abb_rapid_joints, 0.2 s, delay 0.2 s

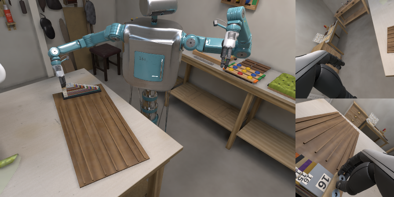R joints -41 54 49 85 101 -74 -75, 240 -586 128, 0 0 -100, 79 61 -1, 10, tips 15 34 124, 24 59 126, 6 59 125. L joints 21 88 38 122 98 -106 32, 314 411 510, 0 0 -100, -100 0 0, 96, tips 15 12 123, 21 -106 124, 4 -106 125. Torso joints 383. Base. Camera 1312 241 937, -79 -15 -59, -23 97 5
T_ROB_R: MoveAbsJ [-41.2,53.7,49.2,85.0,101.2,-74.2,-75.5], vmax, fine, tool0;
T_ROB_R: g_MoveTo 10.1;
T_ROB_R: Set_thumb [15.0,33.6,124.4];
T_ROB_R: Set_index [24.0,58.7,125.8];
T_ROB_R: Set_middle [6.4,58.7,125.1];
T_ROB_L: MoveAbsJ [21.0,87.9,38.0,121.6,98.0,-106.1,31.9], vmax, fine, tool0;
T_ROB_L: g_MoveTo 96.0;
T_ROB_L: Set_thumb [15.1,12.0,123.1];
T_ROB_L: Set_index [21.2,-105.7,124.2];
T_ROB_L: Set_middle [4.1,-106.2,125.3];
Set_torso [382.6];
Set_base [0.0,0.0,0.0];

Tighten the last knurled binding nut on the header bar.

T_ROB_R: MoveAbsJ [-46.6,39.8,53.9,107.7,70.1,-55.7,-17.4], vmax, fine, tool0;
T_ROB_R: g_MoveTo 0.0;
T_ROB_R: Set_thumb [16.7,45.4,120.8];
T_ROB_R: Set_index [22.6,53.1,124.1];
T_ROB_R: Set_middle [6.2,54.8,123.7];
T_ROB_L: MoveAbsJ [21.1,88.2,38.0,121.5,98.2,-105.9,31.9], vmax, fine, tool0;
Set_torso [381.3];
